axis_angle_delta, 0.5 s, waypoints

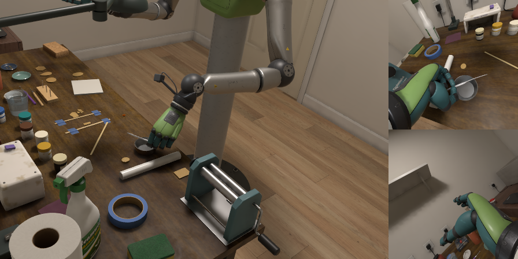R 594 -197 311, 84 54 4, 48 -78 40, 96, tips 15 -12 123, 21 106 124, 4 106 125, -13 107 122, -28 104 102. L 595 367 34, 16 -24 -96, -84 -55 0, 0, tips 18 -37 106, 20 -52 108, 6 -43 68, -10 -42 60, -21 -40 55. Camera 1124 1165 764, -54 -63 -57, -80 59 11

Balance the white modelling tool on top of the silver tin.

right position: 0.0 0.0 0.0
left position: -0.4 -0.1 -0.6; rotation: -0.67 0.40 -0.63 0.5; thumb: 0.0 -0.3 -0.1; index: 0.0 0.2 -0.2; middle: 0.0 0.0 0.0; ring: 0.0 0.0 0.0; little: 0.0 0.0 0.0
